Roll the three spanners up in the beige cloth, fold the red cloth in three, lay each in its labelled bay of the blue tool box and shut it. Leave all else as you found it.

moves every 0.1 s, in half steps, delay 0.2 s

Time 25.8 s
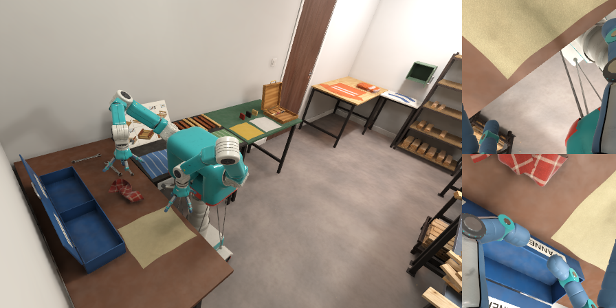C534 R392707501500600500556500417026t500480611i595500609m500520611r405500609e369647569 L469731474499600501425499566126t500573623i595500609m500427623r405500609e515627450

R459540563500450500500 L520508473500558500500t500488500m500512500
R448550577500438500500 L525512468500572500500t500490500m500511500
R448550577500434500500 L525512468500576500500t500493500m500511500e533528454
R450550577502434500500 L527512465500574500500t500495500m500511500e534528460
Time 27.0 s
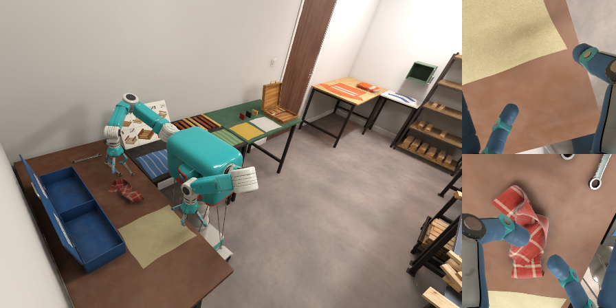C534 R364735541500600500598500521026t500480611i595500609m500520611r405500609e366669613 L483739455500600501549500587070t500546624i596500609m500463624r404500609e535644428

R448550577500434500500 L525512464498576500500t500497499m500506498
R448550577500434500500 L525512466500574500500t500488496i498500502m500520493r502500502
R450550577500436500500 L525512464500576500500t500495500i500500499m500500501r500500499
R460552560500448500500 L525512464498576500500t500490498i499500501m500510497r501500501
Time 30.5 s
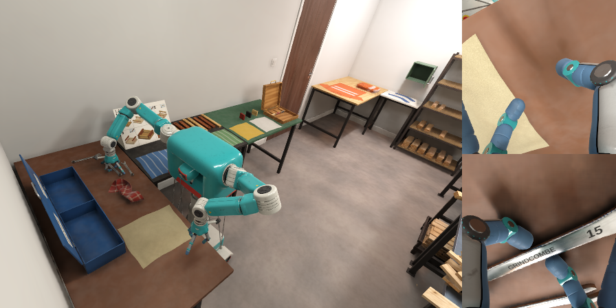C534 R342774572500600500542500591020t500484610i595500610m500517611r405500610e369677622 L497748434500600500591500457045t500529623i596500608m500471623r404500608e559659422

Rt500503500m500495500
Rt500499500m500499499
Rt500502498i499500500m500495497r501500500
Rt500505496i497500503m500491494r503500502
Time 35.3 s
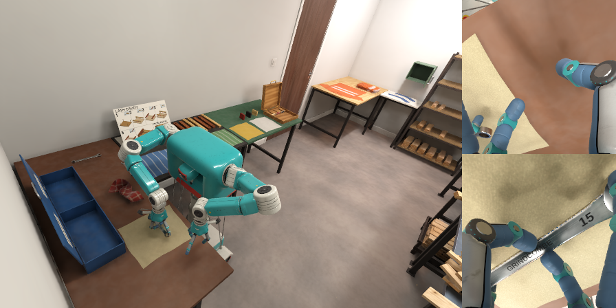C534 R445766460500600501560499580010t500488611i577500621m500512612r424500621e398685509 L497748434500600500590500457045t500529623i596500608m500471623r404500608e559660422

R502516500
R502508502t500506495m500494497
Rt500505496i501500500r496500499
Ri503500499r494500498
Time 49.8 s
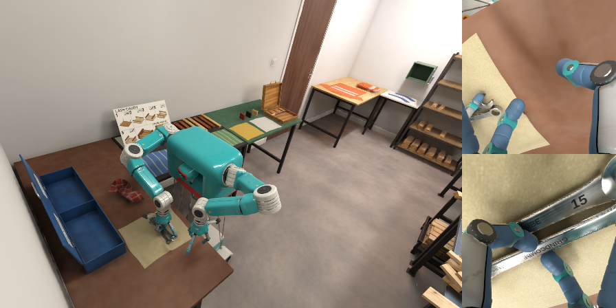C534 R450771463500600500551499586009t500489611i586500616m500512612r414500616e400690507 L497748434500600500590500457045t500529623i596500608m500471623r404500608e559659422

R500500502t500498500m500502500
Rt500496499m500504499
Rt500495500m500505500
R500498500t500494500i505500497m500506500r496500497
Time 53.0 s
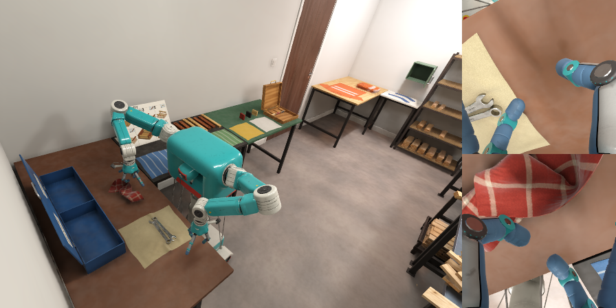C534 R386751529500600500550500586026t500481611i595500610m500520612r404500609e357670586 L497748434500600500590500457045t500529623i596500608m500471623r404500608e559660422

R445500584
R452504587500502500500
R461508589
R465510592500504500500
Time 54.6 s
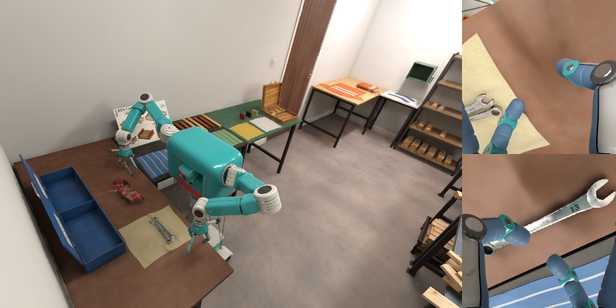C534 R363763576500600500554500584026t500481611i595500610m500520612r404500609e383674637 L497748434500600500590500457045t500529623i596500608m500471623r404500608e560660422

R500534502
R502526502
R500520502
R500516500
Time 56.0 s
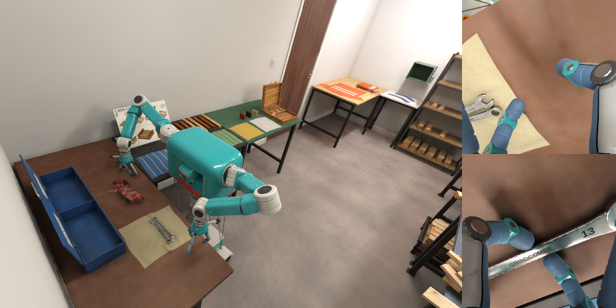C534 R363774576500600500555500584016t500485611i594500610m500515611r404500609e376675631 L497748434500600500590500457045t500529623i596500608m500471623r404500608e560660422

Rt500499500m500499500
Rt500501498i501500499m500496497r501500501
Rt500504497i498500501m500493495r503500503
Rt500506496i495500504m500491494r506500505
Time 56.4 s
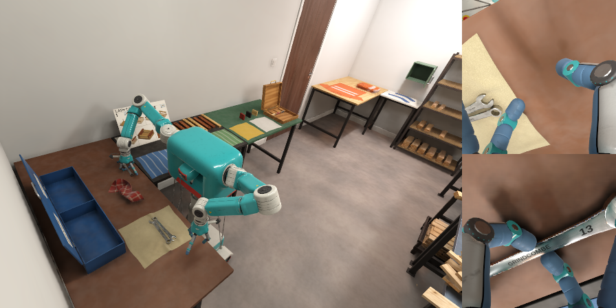C534 R363774576500600500555500584011t500487611i594500610m500512611r404500609e376675631 L497748434500600500590500457045t500529623i596500608m500471623r404500608e560660422

R500494500i494500505r507500505
R500486500t500504498i494500504m500494497
R500478500t500502500i497500502m500497499r505500504
R502468500t500502499m500497498r506500504
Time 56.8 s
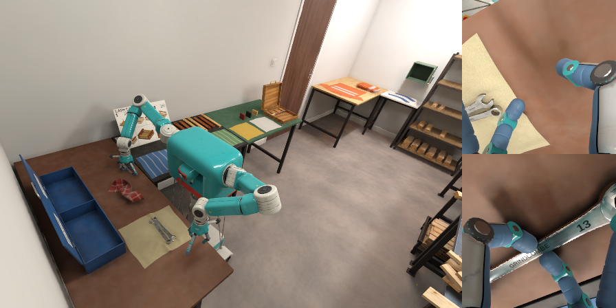C534 R363774576500600500555500584009t500488610i590500614m500510610r409500613e376675631 L497748434500600500590500457045t500529623i596500608m500471623r404500608e560660422

R502454502t500504498i498500501m500495497e526500525
R500440500t500505497i497500502m500494496r502500502e531502528
R500448500i496500503m500493496r503500502e523502521
R502474502t500506496i495500503m500492495
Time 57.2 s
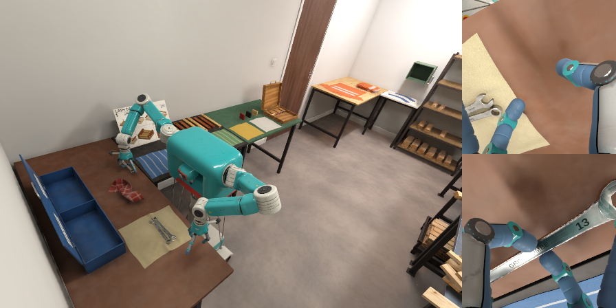C534 R363766576499600500555500584009t500488610i587500616m500510610r415500617e380675635 L497748434500600500590500457045t500529623i596500608m500471623r404500608e560660422

hold
R500498500
Rt500504498i497500501m500495498r501500501
R502486481t500503498i499500500m500496498r500500499
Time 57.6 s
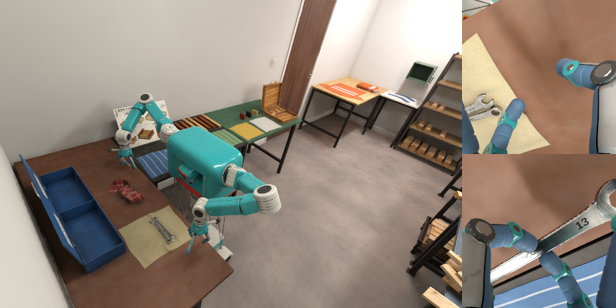C534 R363761576500600500555500584008t500488611i583500619m500510610r417500619e384675638 L497748434500600500591500457045t500529623i596500608m500471623r404500608e559659422

R506466445t500504497i502500499r497500498
R513454421
R517454414i504500498
R526462416
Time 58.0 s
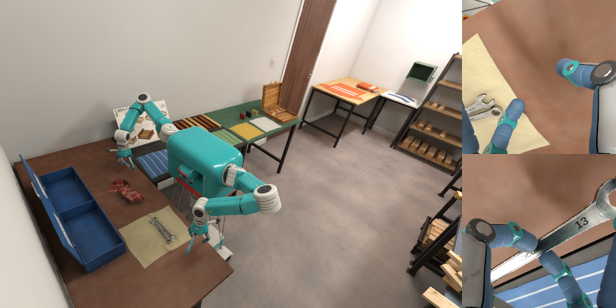C534 R364757568500600500555500584008t500488611i583500618m500510610r416500618e380674635 L497748434500600500590500457045t500529623i596500608m500471623r404500608e559659422

R539472417500502500500
R551482417
R559490417
R565496418500502500500e458484388
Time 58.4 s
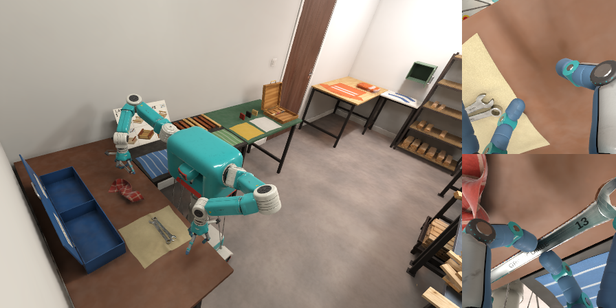C534 R371750550500600501555500583008t500488611i585500617m500510610r414500617e369672620 L497748434500600500591500457045t500529623i596500608m500471623r404500608e559659422

R567498417e465486381
R567496417498502500500e477490378
R567498417e486494376
R567498417500502500500e496494374
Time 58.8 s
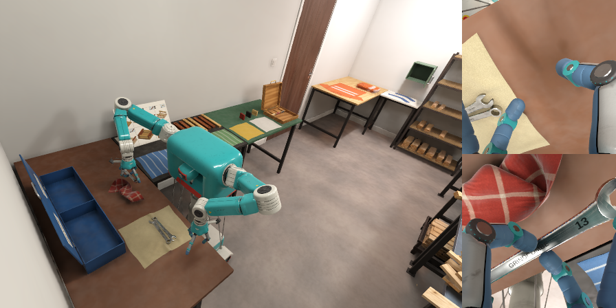C534 R386749531500600501556499583008t500488611i585500617m500510610r414500617e359669596 L497748434500600500590500457045t500529623i596500608m500471623r404500608e559660422

R567498417500502500500e507500375
R567498417498502500500e518500381
R570498419i501500499m500497498r499500499e529500385
R570502421e538502389
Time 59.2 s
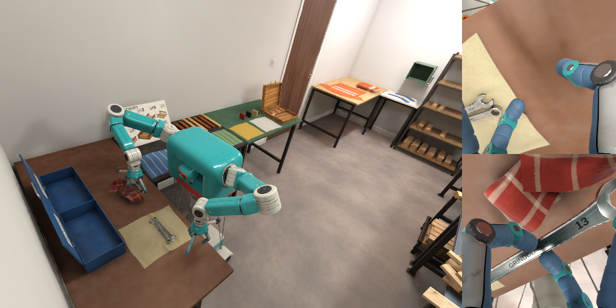C534 R401749513500600501557499582008t500488611i585500617m500510610r414500617e358668568 L497748434500600500591500457045t500529623i596500608m500471623r404500608e559660422

R570506419e544510394
R568508421
R571512422500502500500
R573514422
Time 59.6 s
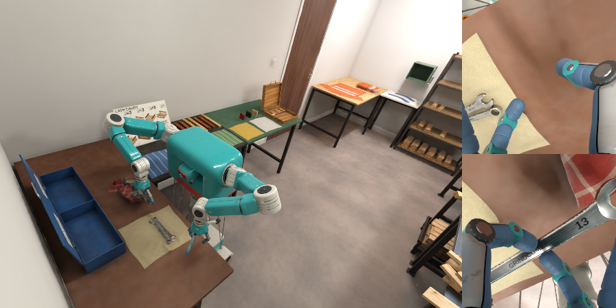C534 R418751493500600501558499582008t500488611i586500616m500510610r414500616e369670538 L497748434500600500591500457045t500529623i596500608m500471623r404500608e559660422

R571516424498500500500
R572518426
R572518426
R568520429
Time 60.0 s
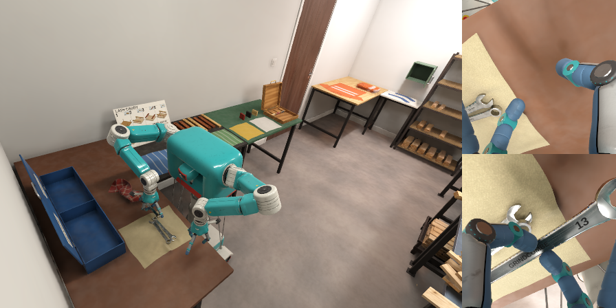C534 R434755475500600501558499581008t500488611i586500616m500510611r413500616e383676520 L497748434500600500591500457045t500529623i596500608m500471623r404500608e559659422

R560526437t500505495i499500501m500496498r501500501
R545532453t500506495i497500502m500495498r503500502
R527538473t500507495i496500502m500494497r504500502
R514538489t500507495i496500502m500492496
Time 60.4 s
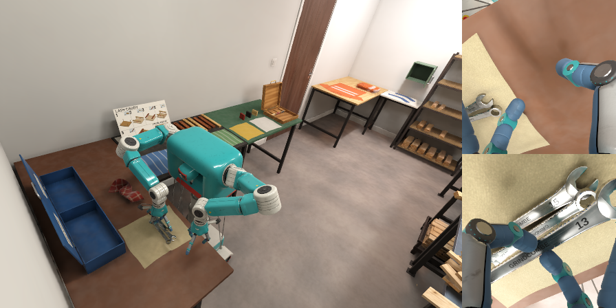C534 R446761463500600501558499581008t500489611i586500616m500511611r414500616e395682511 L497748434500600500590500457045t500529623i596500608m500471623r404500608e559659422

R505532497t500506496i496500503m500493497r504500502
R502518500t500504497i499500501m500495498r501500501
Ri501500500m500495497r499500500
Rt500505496i501500499r497500498
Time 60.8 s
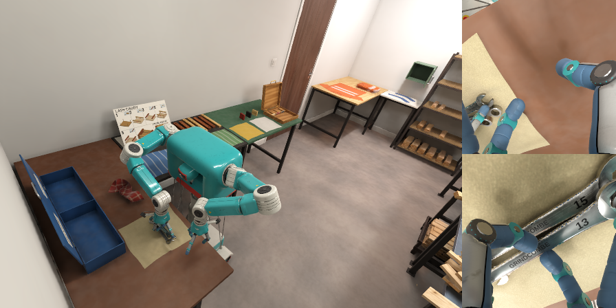C534 R448769460500600501558499581008t500489611i584500618m500511612r418500618e400688507 L497748434500600500590500457045t500529623i596500608m500471623r404500608e559660422

R500498502
hold
R500498502t500502498m500498499r499500500
R500500500t500499500i499500501m500499500r501500501
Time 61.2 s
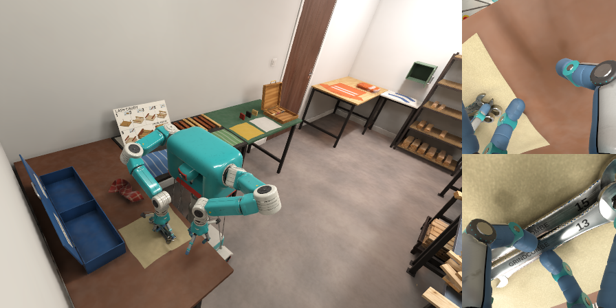C534 R448769460500600501558500581008t500489611i585500617m500510611r416500617e400689507 L497748434500600500590500457045t500529623i596500608m500471623r404500608e559660422

Rt500498500m500501500
R500500502t500497500m500503500
R500486502t500497499i499500501m500505500
R500460502t500493500i503500498m500509500r497500498
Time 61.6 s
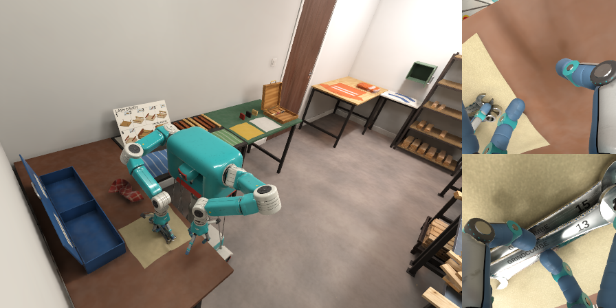C534 R448769460500600500558500581011t500487612i585500617m500511612r416500618e400689507 L497748434500600500591500457045t500529623i596500608m500471623r404500608e559660422

R502446510500492500500t500495500i507500495m500507500r492500495 L497500507
R502446528500480500500i508500494r490500493 L492504518
R501458551500462500500i508500494r492500494 L483510535502498500500
R500472572500442500500r495500496 L476518548504496499500
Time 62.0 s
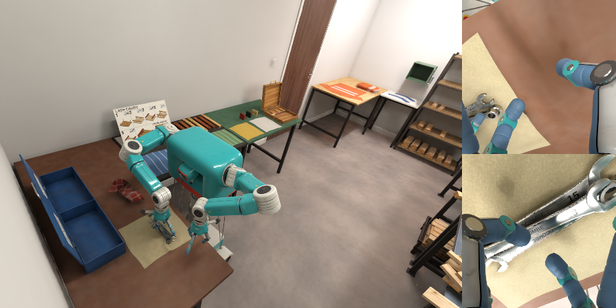C534 R448762462500600500555500584024t500481612i589500615m500519611r411500615e399685508 L497748435500600500591500458045t500529623i596500608m500471623r404500608e559659422

R499482586502432500500i503500497r497500497 L472522558504496499500
R500486592502428500500e467478526 L471522562504494499500
R502486592502428500500i502500498r498500498e471476525 L471522562504494499500
R502484592502428500500i502500498r498500498 L471524560504496499500
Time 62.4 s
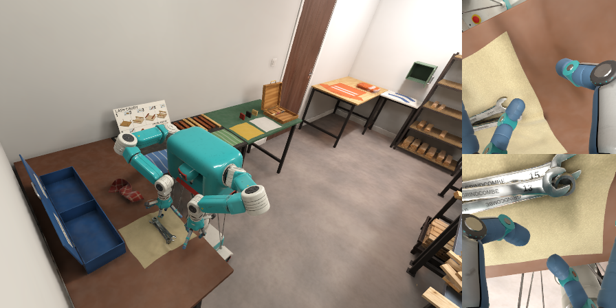C534 R448756478500600500514500599026t500480612i594500610m500520611r406500610e391679513 L491753445501600503592500460045t500529623i596500608m500471623r404500608e547659419

R502488571500444498500i502500498r498500498 L478518546504496499500
R500494535500474500500i502500498r498500498 L489506523
Ri502500498
Ri502500498r498500498 L502498500
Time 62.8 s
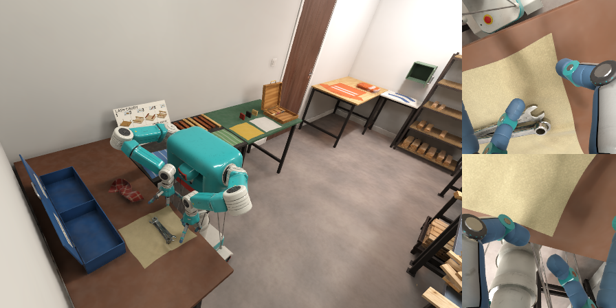C534 R448754495500600500468500595026t500480612i592500612m500520611r407500611e385674519 L485757457502600505593500464045t500529623i596500608m500471623r404500608e529661418

hold
Rt500498502i502500498m500502502
Rt500487509i502500498m500513509r498500498
Rt500470514i502500498m500532514
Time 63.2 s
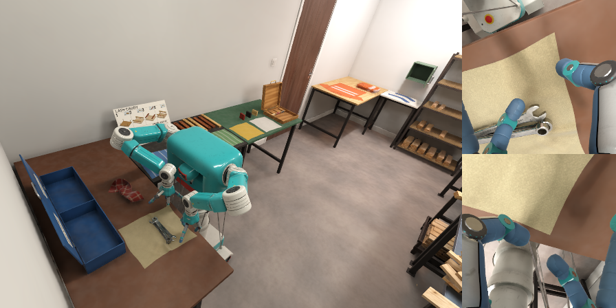C534 R448754495500600500468500595026t500480612i591500613m500520611r408500612e385674519 L485757456502600505593500464045t500529623i596500608m500471623r404500608e529661418

Rt500457510m500543510r496500496
Rt500463503m500539503
Rt500476497i504500497m500525497
Rm500512497r495500496
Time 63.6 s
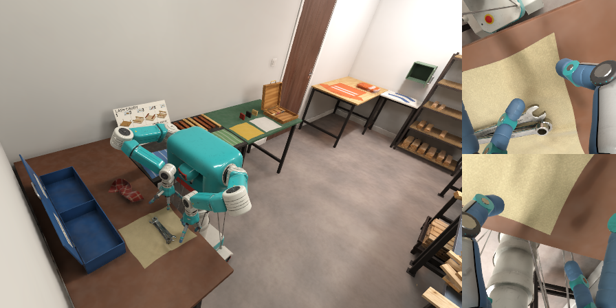C534 R448754495500600500468500595098t500444626i589500614m500555626r409500613e385674518 L485757456502600505593500464045t500529623i596500608m500471623r404500608e529661418

hold
Ri503500497r498500498
R503502503t500510500i504500496m500491500r498500498 L501500504
R505512505t500514500m500488500 L500504508e486498503
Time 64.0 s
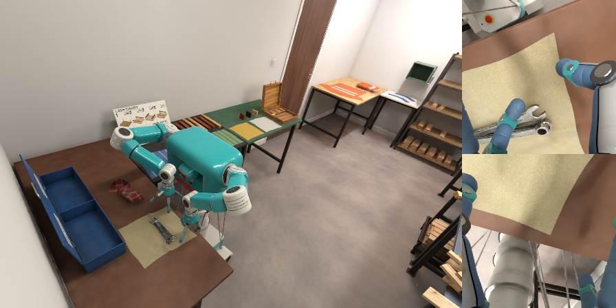C534 R448754495500600500468500595126t500428623i593500612m500572623r405500610e385674518 L485757456502600505593500464045t500529623i596500608m500471623r404500608e529661418

R506518507t500512500m500489500 L500508510
R506520507t500508500m500490500 L500510510
R508520506t500505500m500489500 L500510510
R508522506t500505500m500489500 L501510512
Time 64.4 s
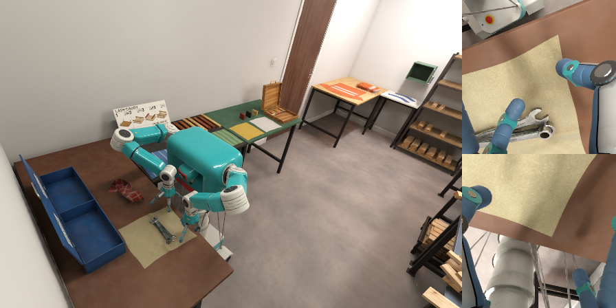C534 R449758496500600500468500595103t500442623i592500612m500559623r406500611e386677517 L485759458502600505593500464045t500529623i596500608m500471623r404500608e526661418

R505516505t500505500m500489500 L500506510
Rt500506500m500489500
Rt500507500m500489500 L500498502
Rt500508500m500488500
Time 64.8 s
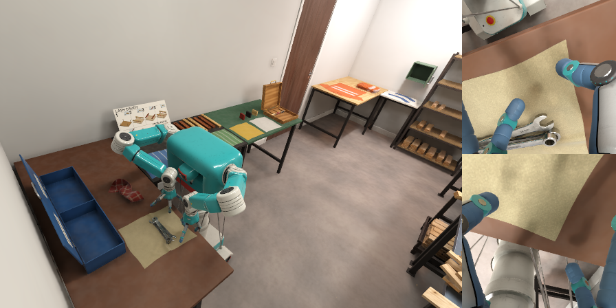C534 R450761496500600500468500595083t500449623i592500612m500546624r406500611e387679516 L485761460502600505593500464045t500529623i596500608m500471623r404500608e524662418

Rt500508500m500488500
Rt500507500m500494500
Rt500512500m500494500
Rt500512500
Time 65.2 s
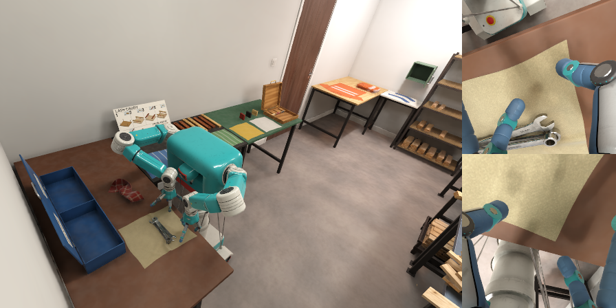C534 R450761496500600500468500595063t500457623i592500612m500534624r406500611e387679516 L485761460502600505593500464045t500529623i596500608m500471623r404500608e524662418

Rt500503499i503500497m500492498
Rt500503500i504500497m500499500
R500506500t500503500i502500498r497500497 L500506502498500500500
R501524496500498500500 L500524502495500503500
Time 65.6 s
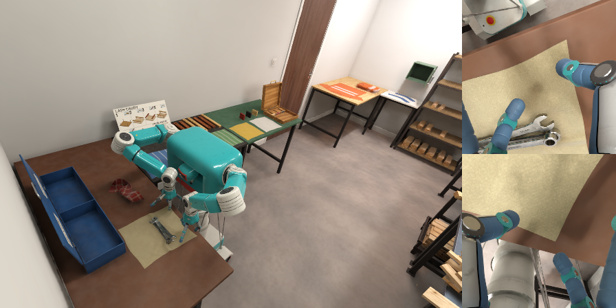C534 R450761496500600500468500595048t500467623i592500612m500528623r406500611e387679516 L485761460502600505593500464045t500529623i596500608m500471623r404500608e524662418

R503536495t500502500i503500497m500501500 L500536500493500504500
R503534495i502500498r498500498 L500534500
R503528497i502500498 L500526502496498501500
R502522500 L502522502
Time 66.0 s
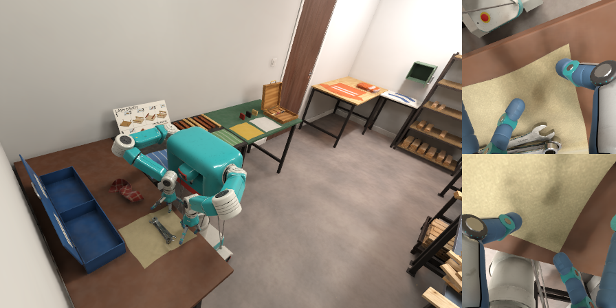C534 R450768495500600500467499594046t500471623i592500612m500530623r406500610e388684514 L485768459500600501593500464045t500529623i596500608m500471623r404500608e519668416

R500514502 L502514500
R500506502 L500506500
Rt500499500r498500498 Lt500501500
Lm500499500
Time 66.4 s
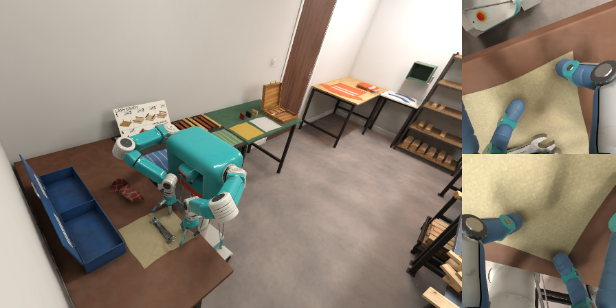C534 R451771495500600500467500595045t500471623i590500614m500530623r406500611e388686514 L485771459500600500593500464045t500529623i596500608m500471623r404500608e518671416

hold
Rt500499501r498500498
R500506500t500503501i506500495m500496501r497500497 Lt500496501m500503501
R502508498 L498506500
R502510498t500504500m500496500 L497508503t500496500
R502510498t500505500m500495500 L495510503t500501500m500504500
R502510498 L494510501t500501500m500504500
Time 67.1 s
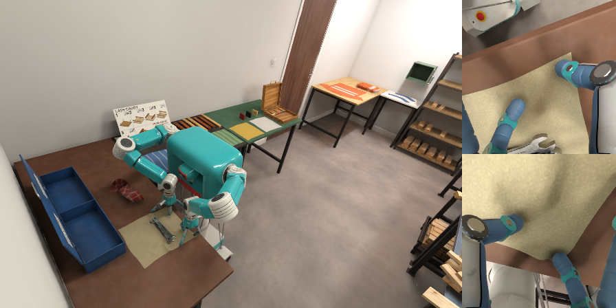C534 R451771494500600500467500595040t500473623i594500610m500527623r408500612e389686514 L484771460500600499593500464041t500527623i596500608m500473623r404500608e517671416

R502510498t500504501m500496501 L494508501m500503501
R502510498t500498501m500497501 L494508501t500501501m500503501
R502510498m500497501 L494508501m500503501
R502510498m500497501 L494508501m500503501
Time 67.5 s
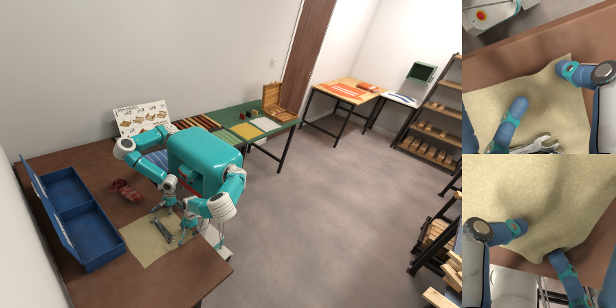C534 R451771493500600499467501595031t500478622i596500609m500523622r408500612e389686513 L483771460500600499593499464038t500528623i596500608m500477622r404500608e516671416

R503510495m500497501 L494508501t500501500m500503501
R503508493m500498501 L494508501m500503501
R503508493m500498502 L494508501m500503501
R501508494m500498502 L494508501t500501500m500503501e492504500
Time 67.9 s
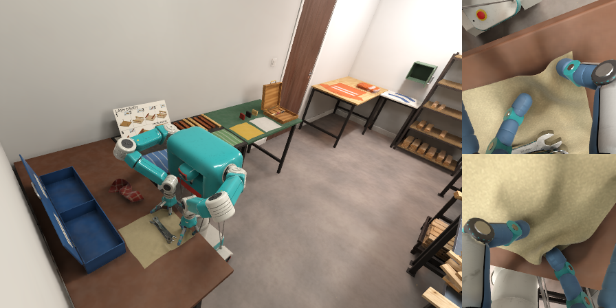C534 R452771493500600500467500594025t500480621i596500609m500518622r408500612e390687513 L482771461501600499593499464035t500530623i596500608m500482622r404500608e514671417

R501508494m500498502 L494508501m500503501
R503508493m500498502 L494508501t500501501m500503501
R503508493m500498502 L496508501t500501501m500503501
R503508493m500498502 L496508501m500503501
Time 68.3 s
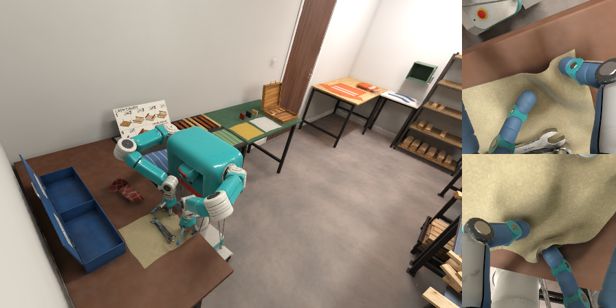C534 R452771491500600500467500595020t500480621i596500609m500513622r408500612e390687512 L481771461501600499593499464032t500533622i596500608m500487622r404500608e513670417

Rm500498502 Lm500503501
R499504496m500498502 L498502498t500500501m500503501
R495492495m500498502 L495492495m500503501
R490480490m500497501 L490478490m500504501
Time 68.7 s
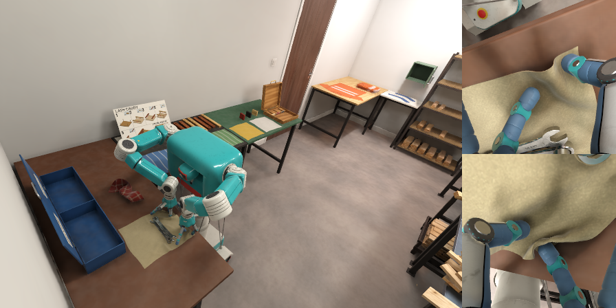C534 R452771490500600500467500595014t500480621i596500609m500507622r408500612e391687512 L480771461501600499593499464030t500535623i596500608m500492622r404500608e512670418

R486466485m500494502 L485466487t500500499m500506502
R481458482m500493502 L480458482m500507501
R474456475t500502500m500493500 L476456475t500494498m500509497
R476462477t500510497i499500500m500486490r497500498e489474513 L476462477t500485496i496500503m500517485r504500503
